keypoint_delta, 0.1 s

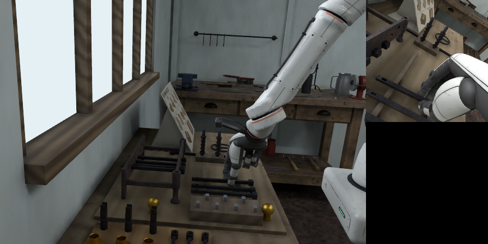R 178 436 970, -14 99 1, 7 0 100, 4, tips 21 53 177, 34 78 178, 9 79 178, -14 59 81, -31 59 74. Base. Camera 481, 1 26 97, 100 -5 0

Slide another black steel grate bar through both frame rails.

R501488510501501505500501496t502520493i498489496m499491496r499502498l500501498 B500500500
